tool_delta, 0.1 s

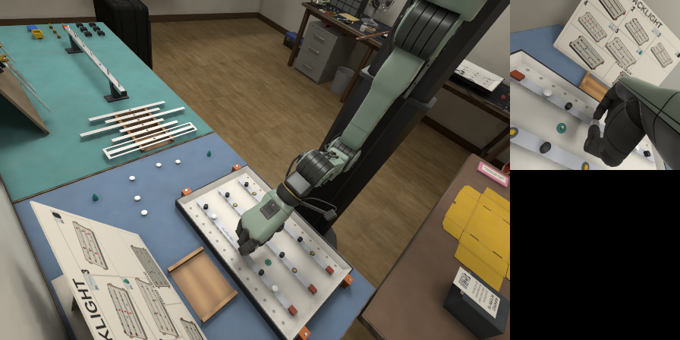R 146 623 332, -4 100 -2, -78 -4 -62, 4, tips 22 38 128, 24 70 131, 8 52 85, -13 49 76. Base. Camera 1469, 17 70 69, 97 -23 0

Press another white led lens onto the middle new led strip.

R542468498501501494498t500501499i500498499m500500499r500500499 B500500500
